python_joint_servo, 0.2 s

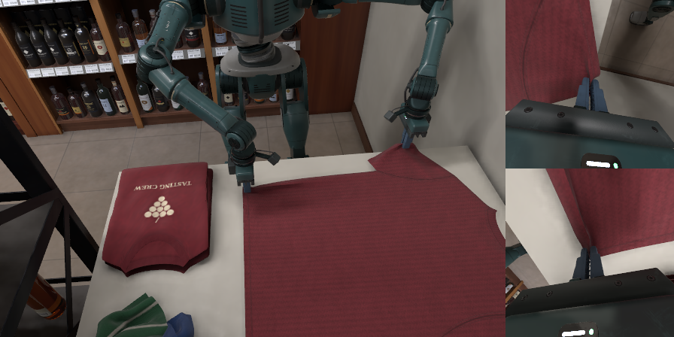R joints 84 16 -111 70 -87 67 -35, 523 -81 828, -1 0 -100, 100 0 -1, 4. L joints 90 74 -118 98 -94 62 -65, 402 426 835, 0 0 -100, -100 1 0, 5. Torso joints 418. Base. Camera 1237 -53 1678, -68 -1 -73, 6 100 -6
right.servo_j([1.468, 0.276, -1.943, 1.226, -1.520, 1.167, -0.613])
right.gripper.move(0.004)
left.servo_j([1.565, 1.285, -2.054, 1.710, -1.648, 1.090, -1.132])
left.gripper.move(0.005)
torso.move(0.418)
base.move(0.000, 0.000, 0.000)

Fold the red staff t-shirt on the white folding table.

right.servo_j([1.485, 0.329, -1.959, 1.348, -1.547, 1.155, -0.540])
right.gripper.move(0.000)
left.servo_j([1.568, 1.346, -2.056, 1.799, -1.691, 1.100, -1.093])
left.gripper.move(0.006)
